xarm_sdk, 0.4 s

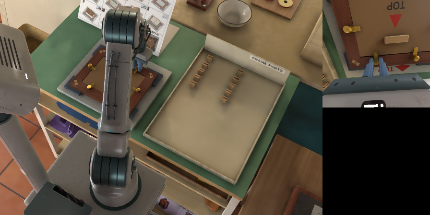R 538 208 55, 0 0 -100, 1 100 0, 14. Base. Camera -280 -302 1319, 47 23 -85, 49 -87 4
arm.set_servo_cartesian([537.8, 207.7, 54.5, 180.0, -0.2, 179.2])
arm.set_gripper_position(108)
base.move(0.0, 0.0, 0.0)

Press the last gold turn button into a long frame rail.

arm.set_servo_cartesian([537.6, 207.7, 46.5, 180.0, -0.2, 179.2])
arm.set_gripper_position(0)
base.move(0.0, 0.1, 0.0)
